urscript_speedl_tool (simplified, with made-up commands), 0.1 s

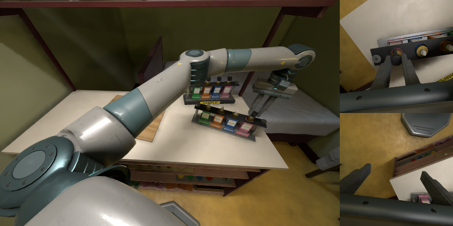R 447 296 77, 0 100 0, -83 0 56, 128. L 418 392 402, -1 100 0, -91 -1 42, 26. Base. Head 34 44. Camera 554, 0 70 72, 100 0 0

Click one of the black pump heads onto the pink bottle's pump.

right: speedl(in_tool([0.000, 0.000, 0.000, 0.00, 0.00, 0.00]), a=5)
right: rq_move(0)
left: speedl(in_tool([0.000, 0.000, 0.020, 0.07, -0.01, -0.01]), a=5)
left: rq_move(180)
set_base([0.000, 0.000, 0.00])
set_head([0.00, 0.00])
